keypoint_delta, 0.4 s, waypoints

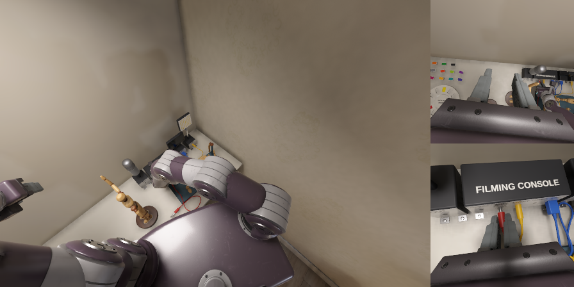R -315 881 399, -29 81 51, 67 -21 72, 12. L -527 444 145, -39 81 43, 74 0 67, 40. Base. Camera 923, 0 82 58, 100 0 0

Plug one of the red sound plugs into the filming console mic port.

R487500513503493510487498493 L498501502 B500500500
